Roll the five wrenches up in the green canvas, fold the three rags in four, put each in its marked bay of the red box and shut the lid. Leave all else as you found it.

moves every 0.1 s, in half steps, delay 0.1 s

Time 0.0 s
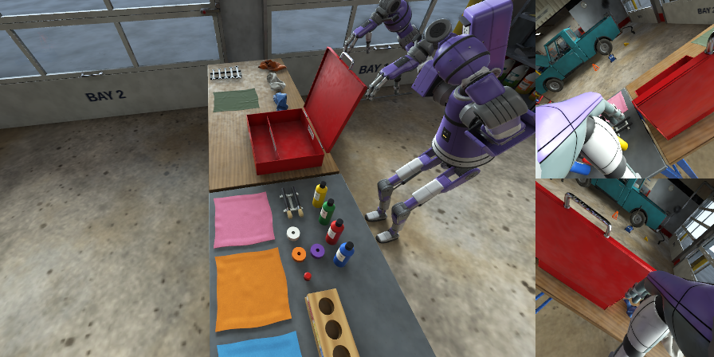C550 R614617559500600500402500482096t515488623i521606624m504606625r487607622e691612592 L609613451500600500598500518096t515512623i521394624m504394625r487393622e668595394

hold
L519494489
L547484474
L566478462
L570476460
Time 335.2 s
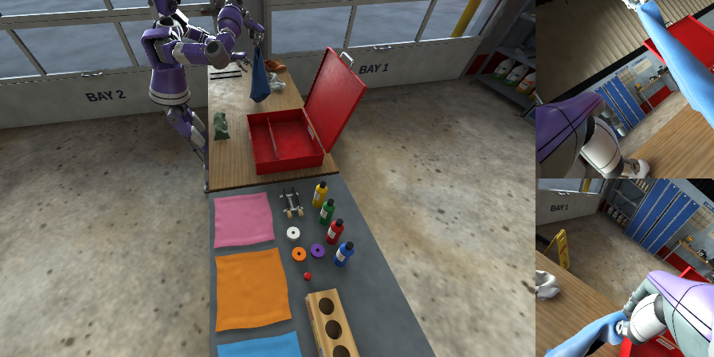C550 R484619593499600500598501518000t516542623i518553624m506545563r490543556e441604524 L465673646559580490421560514024t515481624i515426626m506457574r490460566e376645718

hold
hold
hold
hold
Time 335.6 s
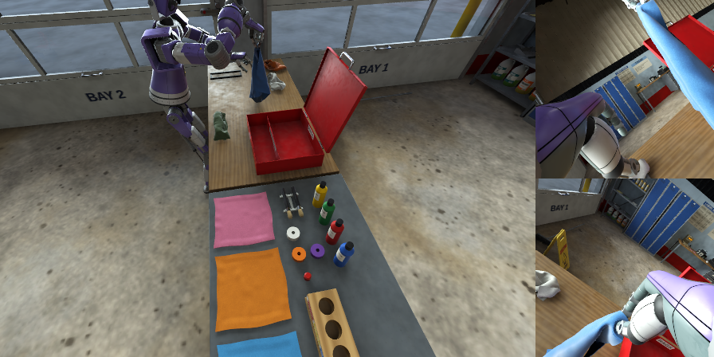C550 R484619593499600500598501518000t516542623i518553624m506545563r490543556e441604524 L465673646559580490421560514024t515481624i515426626m506457574r490460566e376645718

hold
hold
hold
hold
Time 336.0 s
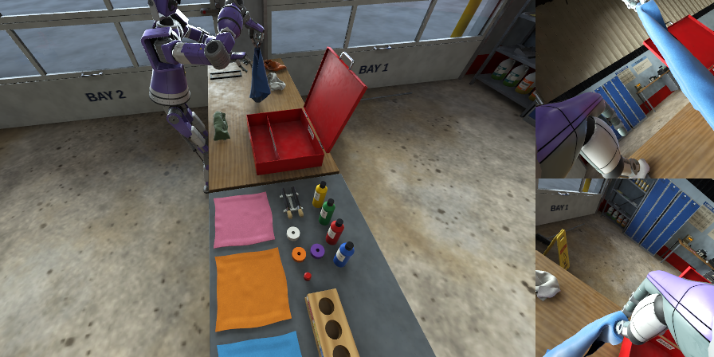C550 R484619593499600500598501518000t516542623i518553624m506545563r490543556e441604524 L465673646559580490421560514024t515481624i515426626m506457574r490460566e376645718

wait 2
R502500503502506499500 L500500493490498499500
R501500506502514499500 L499500487481494500500t500499500
R501500506500516500500 L498500485478494502500
R501498506500516500500 L498500485478494502500i500501500
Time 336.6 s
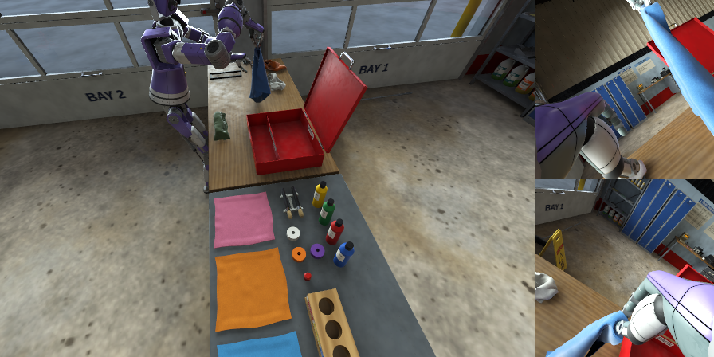C550 R484619594500600500599500513000t516542623i518553624m506545563r490543556e442604525 L465673644560579486421561508024t515481624i515426626m506457574r490460566e375647717

R501500506500516500500e504484511 L499500487479494501500e502514492
R501500506499516498500 L498500485479494501500t500499500e504514491
R501498506499516498500e503482512 L498500485480494502500
R501498506500516500500 L498500485479492503500i500501500
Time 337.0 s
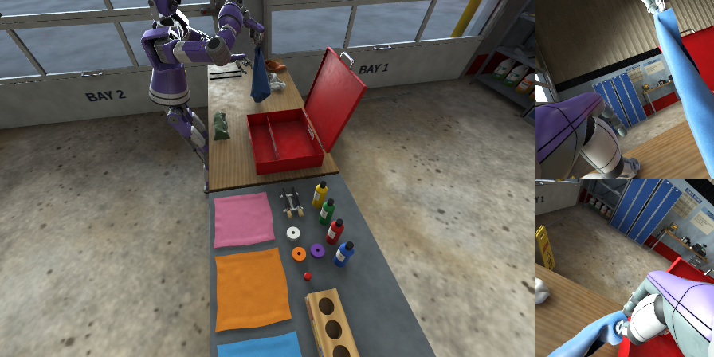C550 R484619595500600500600500500000t516542623i518553624m506545563r490543556e443601528 L464673641560576476420560494023t515480624i515427626m506457574r490460566e376650715

R503500505500516500500e502480511 L498502485478492502500
R503502505500516500500 L500502484479494501500t500499500
R500498504500516500500e501480513 L501500486479494501500
R501498506500516500500 L499500487479494501500i500501500
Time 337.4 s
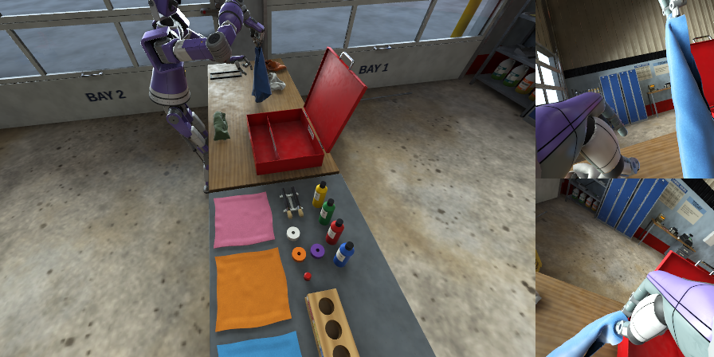C550 R485619596500600500599500488000t516542623i518553624m506545563r490543556e443598530 L464673637560573467420557481022t515479625i515427626m506457574r490460566e375654712

R501500506500516500500e501482513 L498502485479494501500
R501502506500516500500 L498504485478494502500t500499500i500502500
R500498504500516500500e499480514 L498500485479494501500
R501500506500516500500 L498500485479492501500
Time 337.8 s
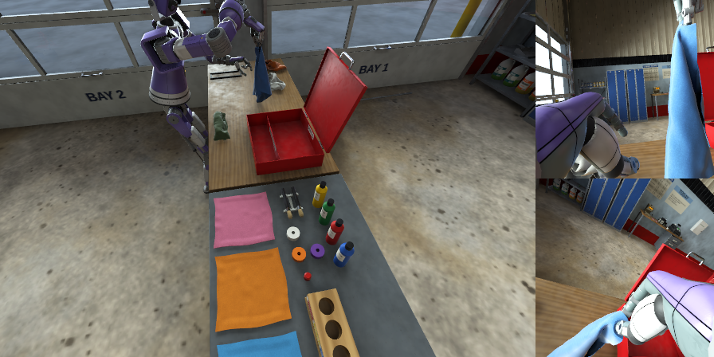C550 R485619597500600500597500477000t516542623i518553624m506545563r490543556e444594533 L464673634561568459421553470021t515478625i515428626m506457574r490460566e374659709

R501500506500516500500i501484493e500480516 L498500485478492502500
R501504506500516500500 L498504485479494503500t500499500
R501498506500516500500e500482516 L498500485480494502500
R501498506500516500500 L498500485479494501500i500501500
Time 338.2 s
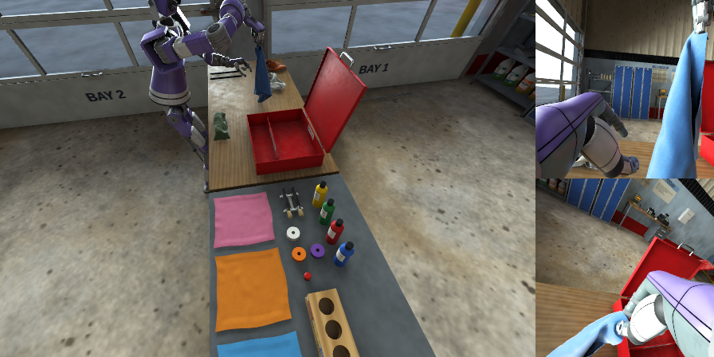C550 R485619599500600500593500464000t515542623i517553624m506545563r490543556e444590537 L464673630563560451422545456019t515478625i515429626m506457574r490460566e373664705

R501498506500516500500e499482517 L498502485479494501500
R501500506500516500500 L500502484478494502500t500499500
R503500505500516500500e499482517 L498502485478494502500e497516479
R501502506500516500500 L497502483479494501500i499501500e497518479
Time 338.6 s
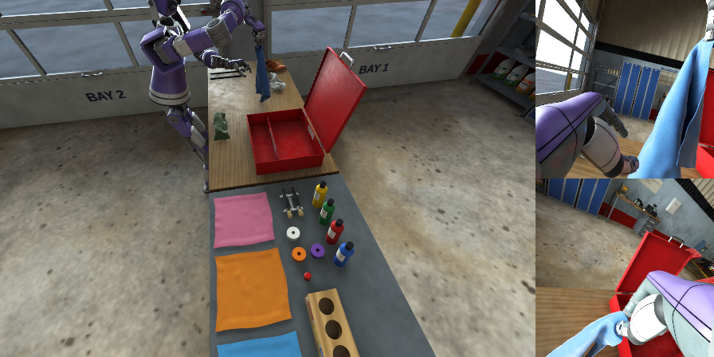C550 R486618600500600500588500453000t515542623i517553624m506545563r490543556e444587541 L463672626565552444424536445018t515477625i516430626m506457574r490460566e371669700

R501498506500516500500e497482518 L497502483479492501500e494520475
R500500504500516500500 L498502485480492502500t500499499i500503499e492520475
R501498506499516498500e497484518 L498500485480494502500t499499500i500501500
R501502506500516500500 L500502484478494502500t499499500i500501500
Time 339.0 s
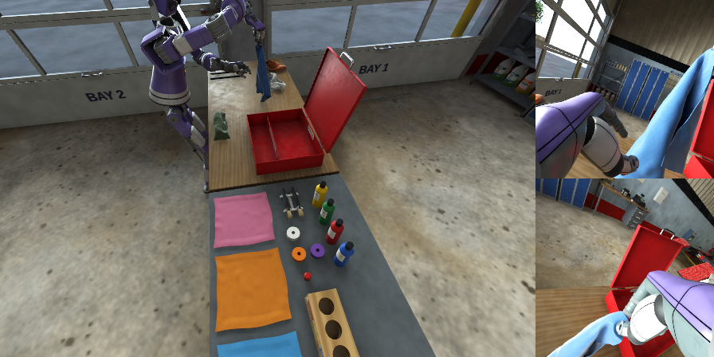C550 R486618601500600500582500442000t515542623i517553624m506545563r490543556e443583545 L463672622567544440427526437017t516476624i515431626m506457574r490460566e370673695

R501498506500516500500e497484523 L500502484478494502500
R503498505500516500500 L498502485479494501500i500502500
R501500506500516500500e495486519 L497502483479494501500t500499500i500501500
R501502506500516500500 L497502483478492502500i500502500
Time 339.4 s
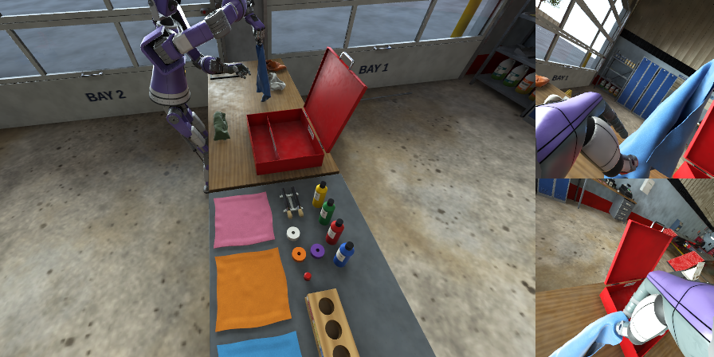C550 R487618603500600500574500433000t516542623i517553624m506545563r490543556e443580549 L463672619570534437430514430016t515475624i515431626m506457574r490460566e368677689

R501498506499516498500e495486519 L497500483478492502500i500501500
R500502504500514500500 L498504485482494501500t500499500
R501498502500508500500 L499502491489498502500
L501498497496500500500
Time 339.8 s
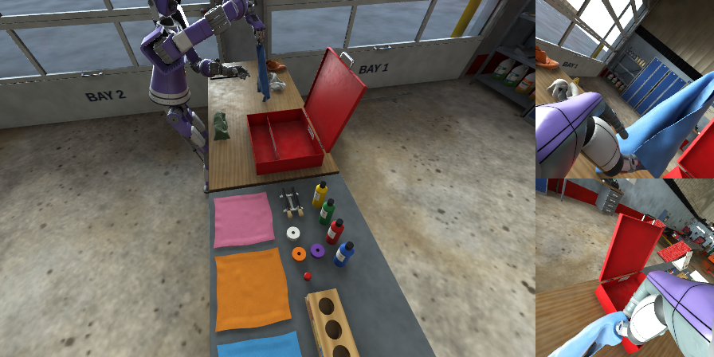C550 R487619604500600500565500424000t516542623i517553624m506545563r490543556e442578554 L462673615573525436434502425014t515474624i515433626m506457574r490460566e365681683

R500500500
hold
hold
hold
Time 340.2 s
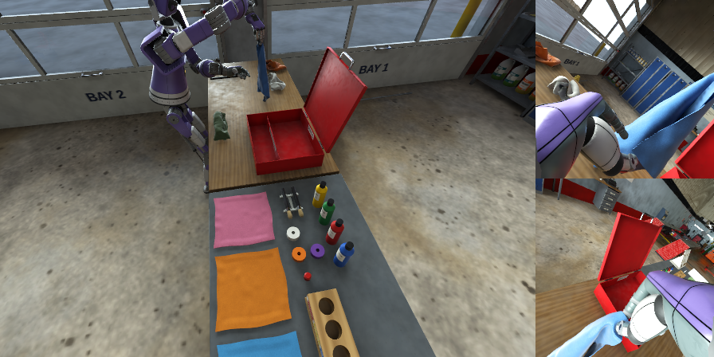C550 R487619604500600500565500424000t516542623i517553624m506545563r490543556e442578554 L462672615573524436434500425014t515474624i515433626m506457574r490460566e365681682

hold
hold
hold
R500500500500502500500
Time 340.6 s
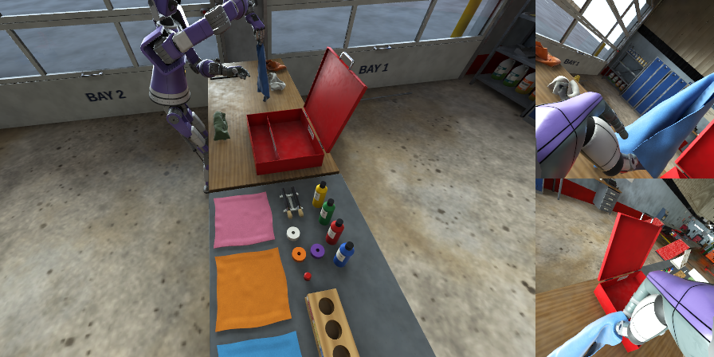C550 R487619604500600500565500424000t516542623i517553624m506545563r490543556e442578554 L462672615573524436434500425014t515474624i515433626m506457574r490460566e365681682

hold
hold
hold
L511504498500506500500
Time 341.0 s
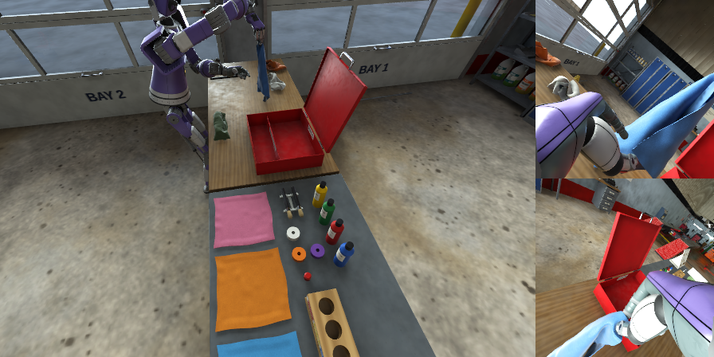C550 R487619604500600500564500423000t516542623i517553624m506545563r490543556e442578554 L462672615573524436434500425014t515474624i515433626m506457574r490460566e365681682

L522508498500514500500t500499500i500501500
L526508501500516500500e528480530
Re496494498 L524506502501518502500t500498500i500502500
L523506500501518502500
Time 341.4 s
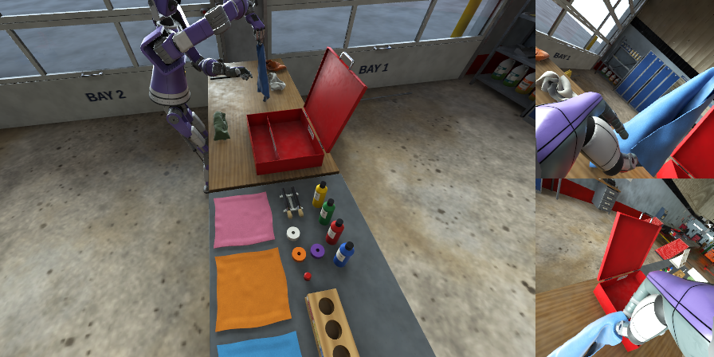C550 R487619604500600500564500423000t516542623i517553624m506545563r490543556e442578554 L466674614567524430428500431013t515473624i515433626m506457574r490460566e369679686

L526508501500518500500t500499500i500502499
L526508501500516500500
L526506501500516500500i500501500
L525506499501518502500t500499500
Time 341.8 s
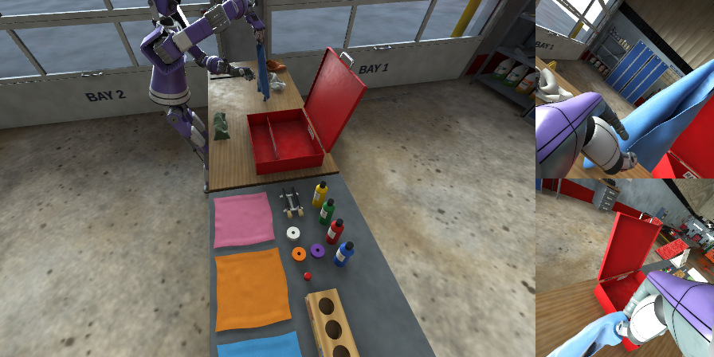C550 R487619604500600500564500423000t516542623i517553624m506545563r490543556e442577554 L472675614556524421419500442011t515472624i516436625m506457574r490460566e374674691

L523506500503516501500
L519506496500508500500
L512506488
L509504483
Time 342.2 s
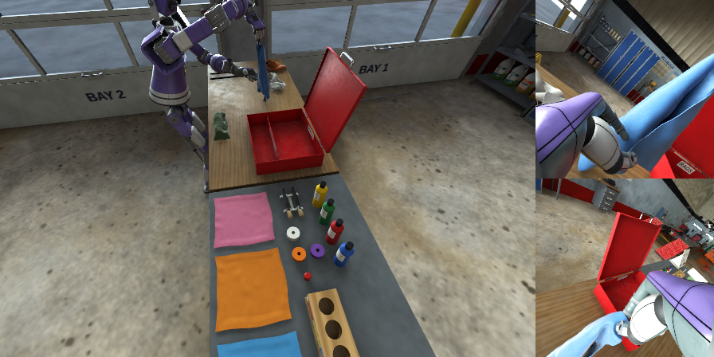C550 R487619604500600500564500423000t516542623i517553624m506545563r490543556e442577554 L476677613549525416414500450010t515471624i516436626m506457574r490460566e379671694

L509504483
L510504485
L510504485
L507506484
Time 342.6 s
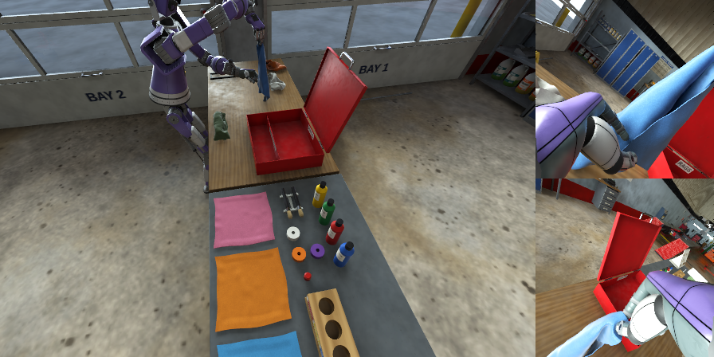C550 R487619604500600500564500423000t516542623i517553624m506545563r490543556e442577554 L478678609549525416414500449010t515471624i516436626m506457574r490460566e381672690

L507504484
L510506485e515498491
L510504485e515498491
Le506502491
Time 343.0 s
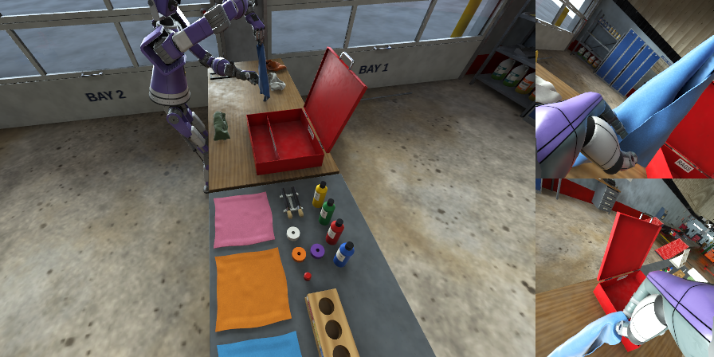C550 R487619604500600500564500423000t516542623i517553624m506545563r490543556e442577554 L480679606549525416414500449010t515471624i516436626m506457574r490460566e384673687

L501502497
hold
hold
hold
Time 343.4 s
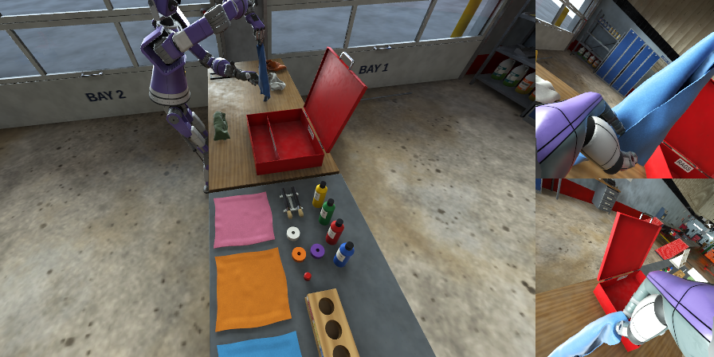C550 R487619604500600500564500423000t516542623i517553624m506545563r490543556e442577554 L481679605549525416414500449010t515471624i516436626m506457574r490460566e384673686

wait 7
Lt500499500i500502500
Lt500497499i500504499
Lt500499500i500502500
Lt500497499i500504499
Lt500492498i501509497m500500498r500500498
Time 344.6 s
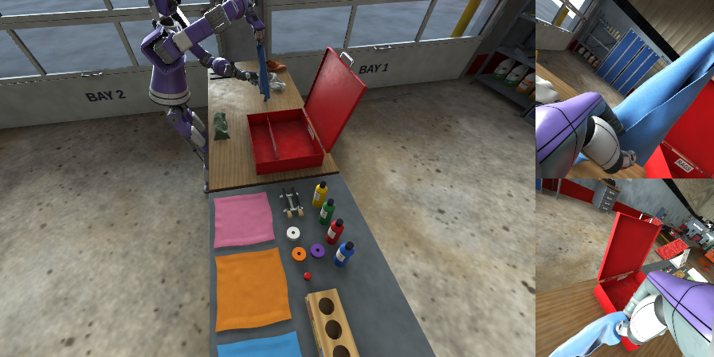C550 R487619604500600500564500423000t516542623i517553624m506545563r490543556e442577554 L481679605549525416414500449007t515469624i516438625m506457574r490460566e384673686

Lt500498500i500502500m500499500r500500501
Li500500501m500499500r500500501
Lt500505502i499495502m500500501r500500501
Lt500501500i499500500
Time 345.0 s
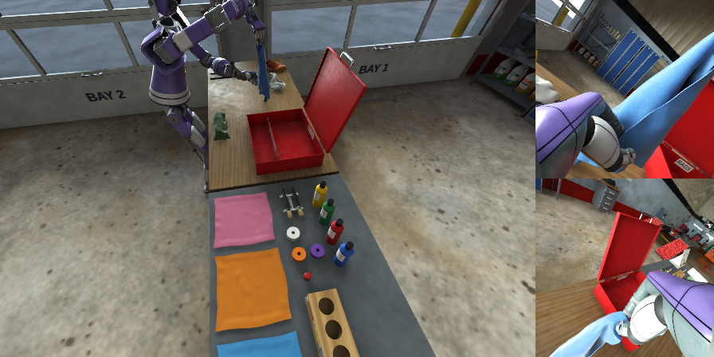C550 R487619604500600500564500423000t516542623i517553624m506545563r490543556e442577554 L481679605549525416414500449002t515466624i516442625m506456574r490460566e384673686

Lt500493498i501507498m500501499r500500498
Lt500496500i501502500m500501500r500500499
Lt500496499i500503499
Lt499503501i499497501m500500501r500500501
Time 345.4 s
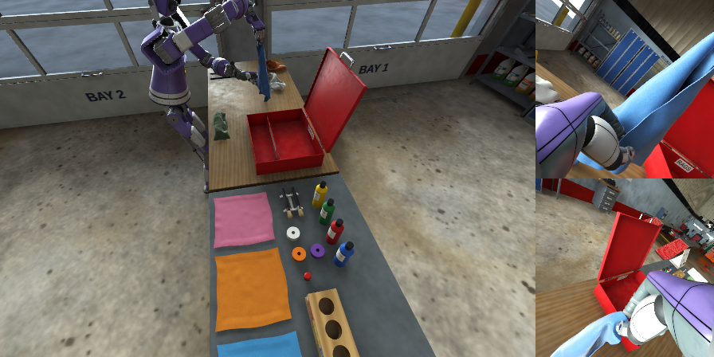C550 R487619604500600500564500423000t516542623i517553624m506545563r490543556e442577554 L481679605549525416414500449000t515463624i517445625m506457574r490460565e384673686

Lt500501500i500499500
Lt501493498i501507498m500499498r500500499
Lt502485495i503515494m500500497r500500497
Lt500503501i500497501m500500499r500500499
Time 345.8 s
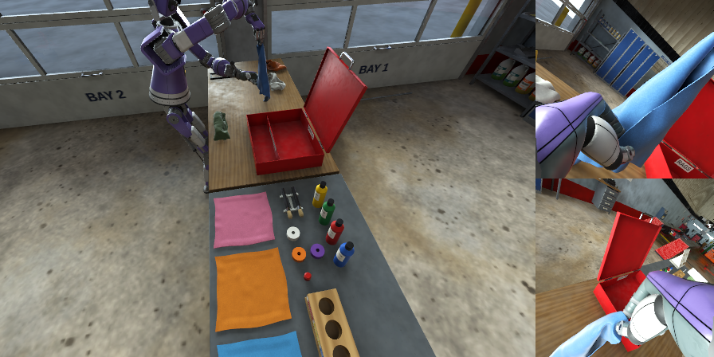C550 R487619604500600500564500423000t516542623i517553624m506545563r490543556e442577554 L481679605549525416414500449000t516461623i517447624m506456573r490460565e384673686

Lt499501501i499498501m500500502r500500502
Lt500494498i500505498m500500499r500499500
Lt501486495i502513495m500500497r500500497
Lt500502501i500497501m500500501r500500501
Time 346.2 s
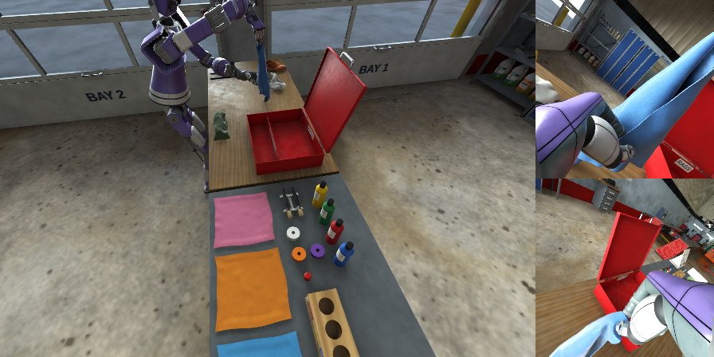C550 R487619604500600500564500423000t516542623i517553624m506545563r490543556e442577554 L481679605549525416414500449000t515461623i517447624m506457572r490459565e384673686

Lt500499500i500499500
Lt501491497i501507497m500500499r500499500
Lt502483493i503516493r500500497
Lt502483493m500500497r500500497
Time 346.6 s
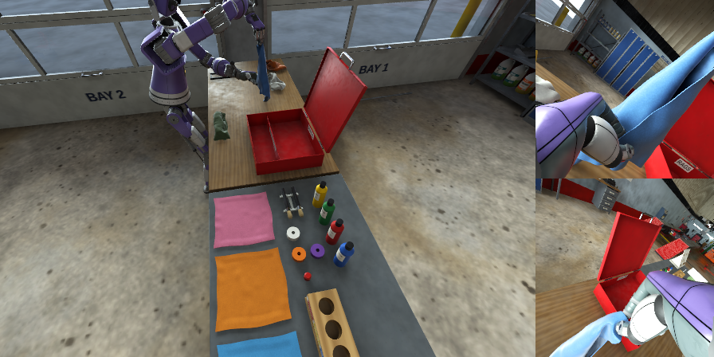C550 R487619604500600500564500423000t516542623i517553624m506545563r490543556e442577554 L481679605549525416414500449000t515460623i517447624m506456572r490459564e384673686

Lm500500497r500500497
Lm500500497r500500497
Lm500500497
Lm500500497r500499497
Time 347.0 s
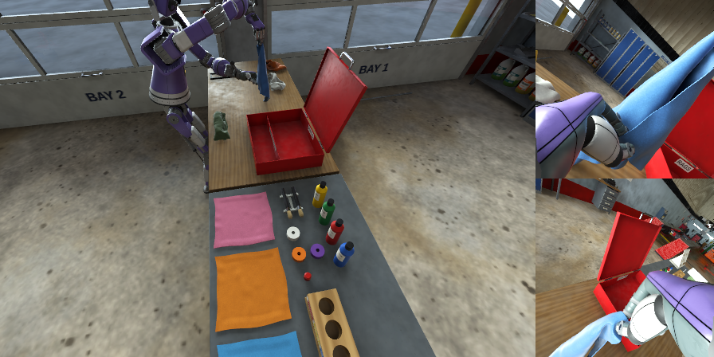C550 R487619604500600500564500423000t516542623i517553624m506545563r490543556e442577554 L481679605549525416414500449000t517459623i521448624m506456568r490459560e384673686

Lm500500497
Lm500500497r500499497
Lr500499498
Lm500499498
Lr500499499
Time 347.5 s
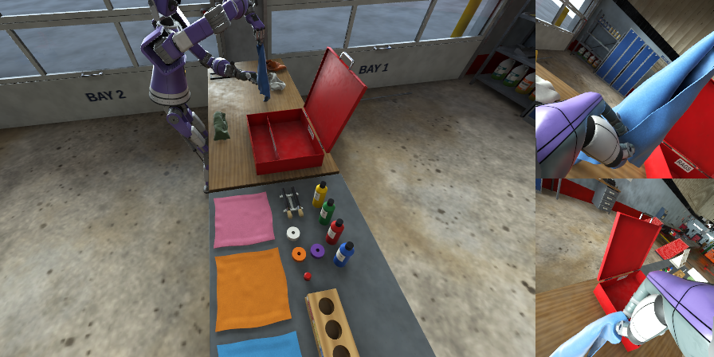C550 R487619604500600500564500423000t516542623i517553624m506545563r490543556e442577554 L481679605549525416414500449000t517459623i521448624m506456564r490458556e384673686

Lm500499499
hold
R503502493500492500500e495494484 L503494505505502501500
R509504483500482500500e490484471 L507486512514504503500
R512506477502478499500e487480463 L507482515518504506500
R511508475502478499500e486482462 L507480515519504508500t500485494
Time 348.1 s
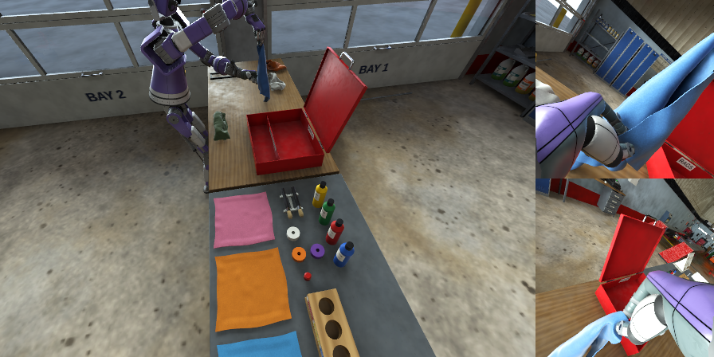C550 R488619602500600500569500428000t516542623i517553624m506545563r490543556e441576551 L481678606548529417413501451000t517459623i521448624m506455563r490457556e387670689

R511508475500478500500e489490462 L506482517520506509500
R512504477500478500500 L508478516519506508500
R512508477500478500500 L507484515519504508500
R510506478500476500500 L508482514519504505500
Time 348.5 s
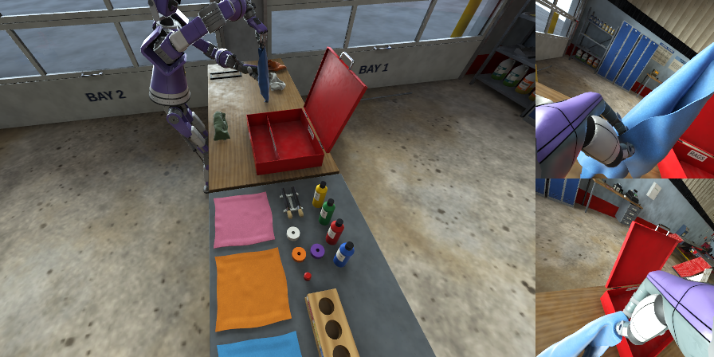C550 R490621597500600500580500440000t515542623i517553624m506545563r490543556e438574543 L482674610543543420411503454000t517459623i521448624m506455563r490457556e394660696

R510506478500476500500 L507482512519506505500
R510506478500478500500 L508482514519506508500
R510506478502478499500 L508482514519504508500
R511506479502478499500 L507482512519504508500
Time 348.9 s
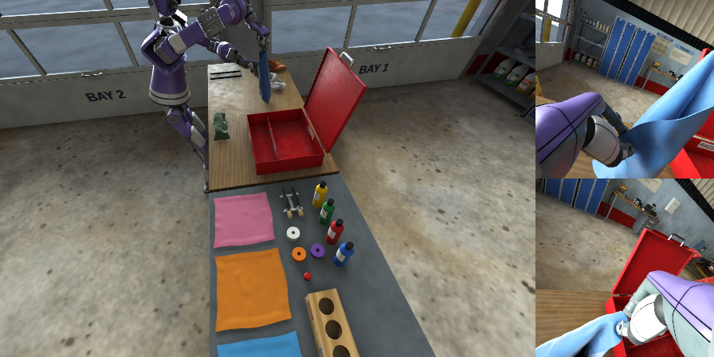C550 R492622592500600500590500456000t515542623i517553624m506545563r490543556e437576534 L484671613538556426410505458000t517459623i521448624m506455563r490457556e400652699

R510506478500476500500 L508482509519504508500
R511508479500478500500 L508480509518504506500
R509510480500478500500 L508480509518506506500e524456504
R509510480500478500500 L509480511519506508500
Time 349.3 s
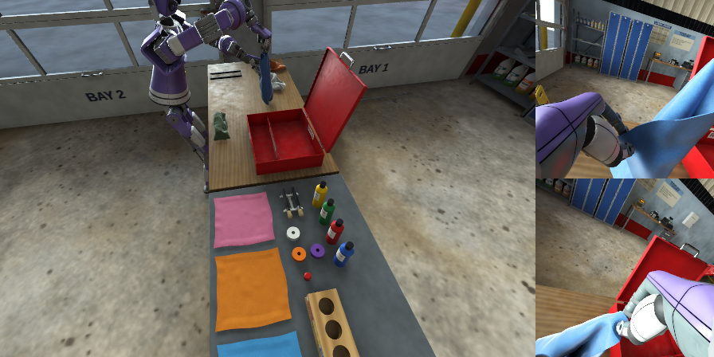C550 R495624587501600500596500472000t515542623i517553624m506545563r490543556e436579527 L485667616532567434408506461000t517459623i521448624m506455563r490457556e404644700

R509508480500478500500 L509480511519504508500
R509508480500478500500 L508480509519504508500
R510510482500476500500 L510478508518504506500
R510512482502476499500 L509478506518504506500
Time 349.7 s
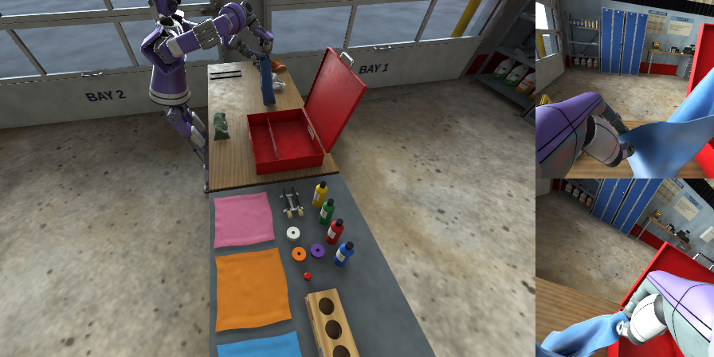C550 R497626583500600500599500489000t515542623i517553624m506545563r490543556e434583520 L487663619526578443406506465000t517459623i521448624m506455563r490457556e409635701

R510512482502478499500 L509478506519504508500
R509510483500478500500 L509478506520504506500
R509512483500478500500 L510478505519504505500
R509512483500478500500 L510478505518506506500i499515493
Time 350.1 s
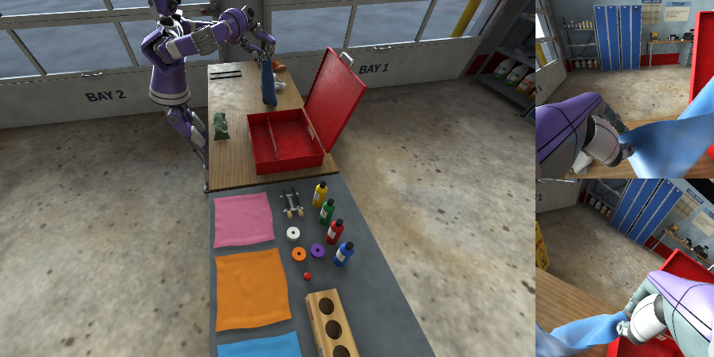C550 R499628579501600500600499506000t514542623i517553624m506545563r490543556e432586515 L489659621521586453405506469000t517459623i521448624m506455563r490457556e413628699

R510512485500484500500 L510476505519504508500
R508512486 L509476504519504508500
R508514486 L509476504519504508500
R508514486 L509476504518504506500e516462481
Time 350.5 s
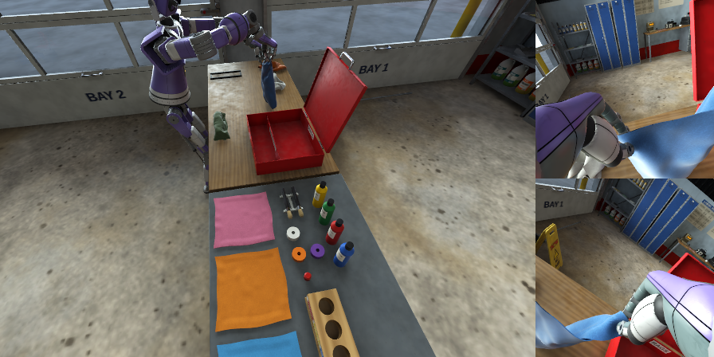C550 R501631576500600500598500518000t514542623i517553624m506545563r490543556e431590511 L490655622515592464404505473000t517458623i521448624m506455563r490457556e418621695

R508514486 L509476504518504506500
R508514486 L509476504519504508500
R509516488 L511476503519504508500
R510516489 L512474500519506505500
